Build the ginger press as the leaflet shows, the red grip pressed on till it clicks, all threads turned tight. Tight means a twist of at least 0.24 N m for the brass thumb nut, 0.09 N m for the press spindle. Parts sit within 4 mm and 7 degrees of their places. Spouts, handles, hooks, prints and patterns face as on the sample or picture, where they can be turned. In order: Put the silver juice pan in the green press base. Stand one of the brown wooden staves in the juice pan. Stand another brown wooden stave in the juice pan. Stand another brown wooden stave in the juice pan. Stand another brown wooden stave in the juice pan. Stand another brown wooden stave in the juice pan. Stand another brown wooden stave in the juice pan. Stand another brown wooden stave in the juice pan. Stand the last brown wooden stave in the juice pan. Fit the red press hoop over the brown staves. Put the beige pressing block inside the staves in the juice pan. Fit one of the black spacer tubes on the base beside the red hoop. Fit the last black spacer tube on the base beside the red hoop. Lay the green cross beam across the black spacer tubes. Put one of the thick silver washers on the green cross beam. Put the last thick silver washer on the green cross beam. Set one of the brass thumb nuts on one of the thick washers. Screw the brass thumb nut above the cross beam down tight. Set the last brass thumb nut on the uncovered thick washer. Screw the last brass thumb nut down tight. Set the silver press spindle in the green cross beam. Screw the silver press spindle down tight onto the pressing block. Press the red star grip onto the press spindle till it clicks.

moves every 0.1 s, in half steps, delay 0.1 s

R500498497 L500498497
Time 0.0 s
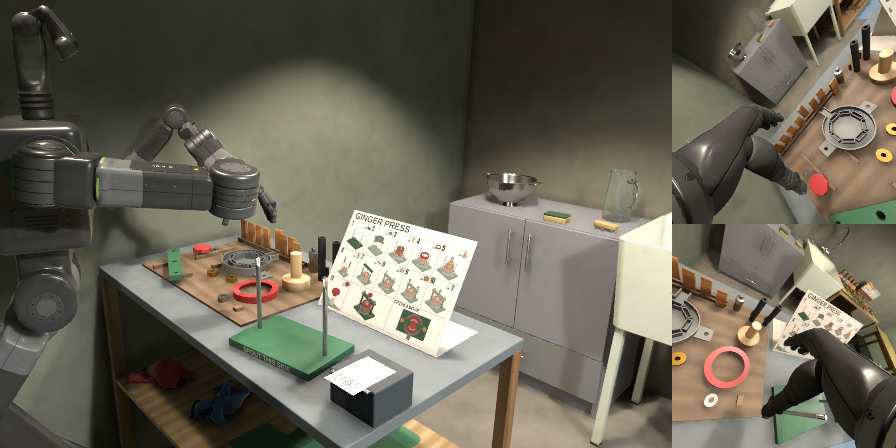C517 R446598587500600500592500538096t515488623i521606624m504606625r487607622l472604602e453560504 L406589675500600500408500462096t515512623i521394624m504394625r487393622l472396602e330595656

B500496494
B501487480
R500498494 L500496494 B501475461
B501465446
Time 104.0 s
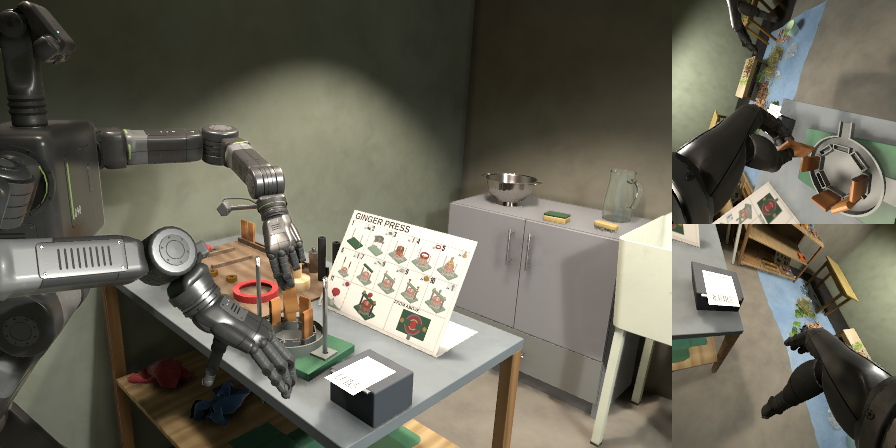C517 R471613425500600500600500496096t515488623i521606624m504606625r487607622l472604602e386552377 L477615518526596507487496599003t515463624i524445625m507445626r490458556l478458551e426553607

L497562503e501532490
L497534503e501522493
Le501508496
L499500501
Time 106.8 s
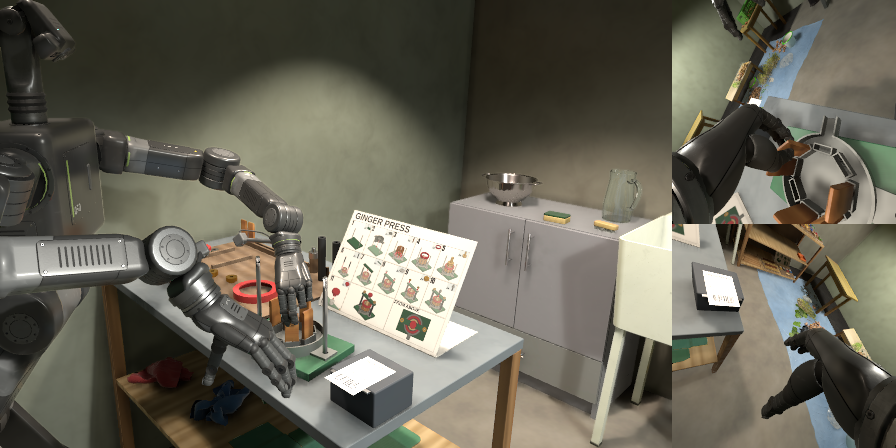C517 R471613425500600500600500496096t515488623i521606624m504606625r487607622l472604602e386551377 L479634519514599500488502599003t515463624i524445625m507445625r490457556l478458551e425568603

hold
hold
hold
L496500504
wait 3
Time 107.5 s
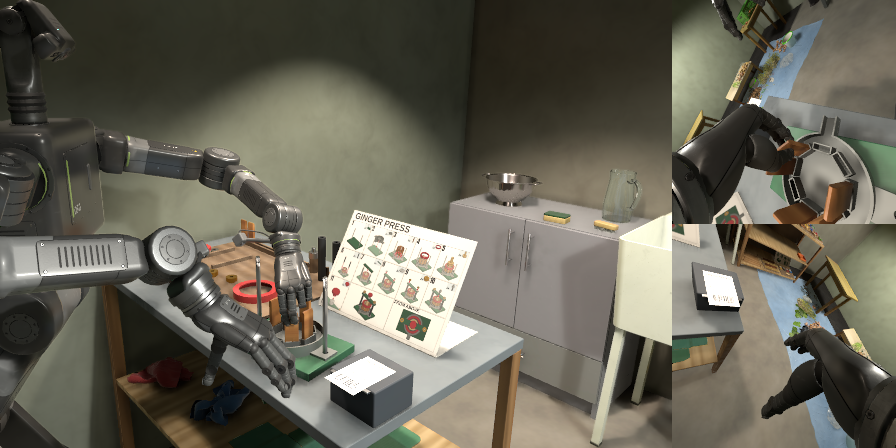C517 R471613425500600500600500496096t515488623i521606624m504606625r487607622l472604602e386551377 L479634520514599500488502599003t515463624i524445625m507445625r490457556l478458551e425568603

L497498503t502489496i499505498m499505497
Lt501500500i500501500m500501500
Lt500501500i500499500m500499500
L499496501t500501500i500498500m500498500
L499486501t500501500i500497500m500498500
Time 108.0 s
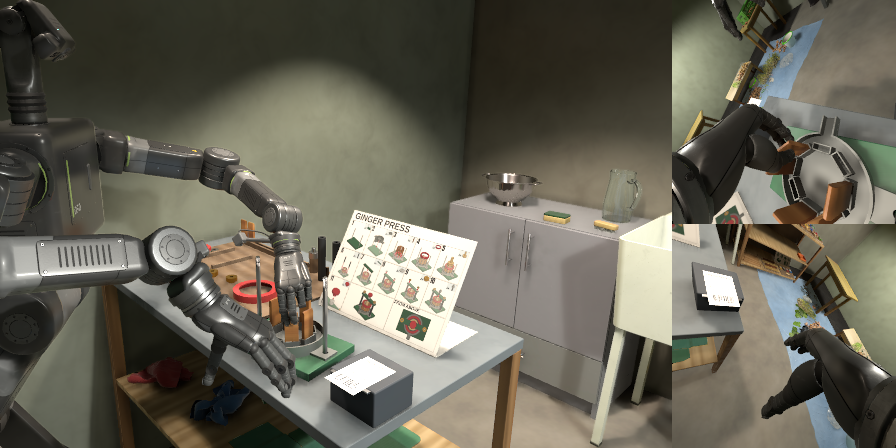C517 R471613425500600500600500496096t515488623i521606624m504606625r487607622l472604602e386551377 L479634520514599500488502599007t515466625i524444626m507444626r490457556l478458551e425568603

L499470501t500502500i500497500m500497500e504478504
L499440504499498499500t500508500i500492500m500491500r500501504l500501503e504462510
L496418513500496500500t500506500e498448523
L488418538500488500500t500504500i499494500r500502507l501502506
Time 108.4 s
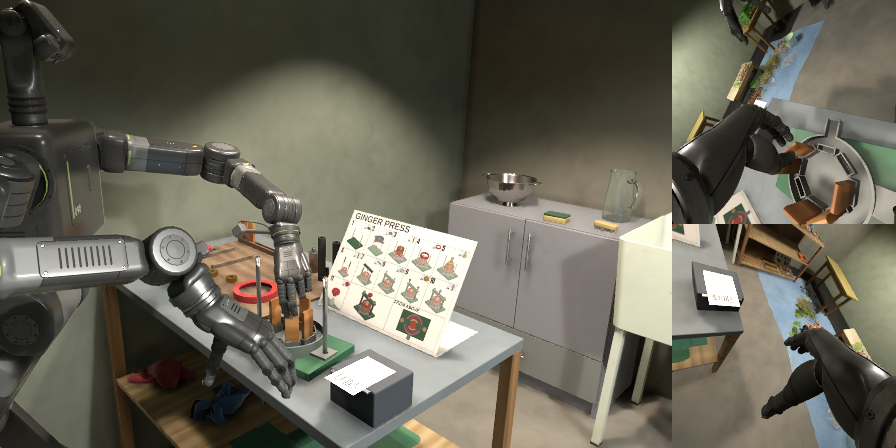C517 R471613425500600500600500496096t515488623i521606624m504606625r487607622l472604602e386552377 L479627520514599500487502599017t515470625i524438626m507438625r490458558l478459552e426564605

L480438570500478500500
L471464605500466500500m499500500r500500504l500500503
L466482628500460500500r500500502l500500502e424470599
L461492639500456503500r500500502l500500502e412476598
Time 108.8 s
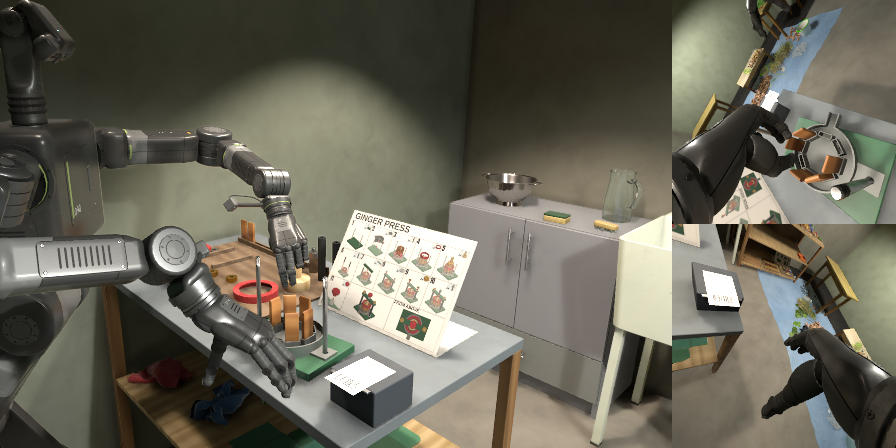C517 R471613425500600500600500496096t515488623i521606624m504606625r487607622l472604602e386552377 L475616535514599503470502595023t515472624i523434626m506434626r490459563l478460557e419555617

L461492639499454501500l501501502e403482590
L461494639501454501500r500500502e397488581
L462494638501454501500r500501501e393492572
L463494639501456501500e392492560
